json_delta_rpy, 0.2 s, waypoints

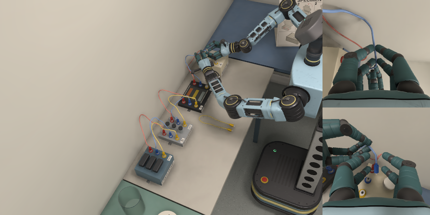R 637 -194 165, 94 20 -29, 28 -92 26, 25, tips 19 -20 131, 19 20 131, -19 20 131, -19 -20 131. L 678 -140 178, 68 -73 5, 5 11 99, 0, tips 18 4 132, 19 -10 132, -19 -8 133, -19 8 132. Base. Camera 1 1263 1615, 38 -51 -77, -88 -45 -13

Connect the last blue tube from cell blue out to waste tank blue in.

{"right": {"position": {"x": 3.1, "y": 1.4, "z": -1.5}, "grip": 0.23, "thumb": {"thumb_x": 0.0, "thumb_y": -0.3, "thumb_z": 0.1}, "index": {"index_x": 0.0, "index_y": 0.7, "index_z": -0.1}, "middle": {"middle_x": 0.0, "middle_y": 0.5, "middle_z": 0.1}, "ring": {"ring_x": 0.0, "ring_y": -0.1, "ring_z": 0.0}}, "left": {"position": {"x": -0.2, "y": -0.1, "z": 0.1}, "thumb": {"thumb_x": -0.1, "thumb_y": -13.9, "thumb_z": -6.8}, "index": {"index_x": 0.0, "index_y": 21.4, "index_z": -10.0}, "middle": {"middle_x": 0.0, "middle_y": 20.6, "middle_z": -10.5}, "ring": {"ring_x": 0.0, "ring_y": -19.7, "ring_z": -10.4}}, "base": {"forward": 0.0, "left": 0.1, "turn_left": 0.0}}
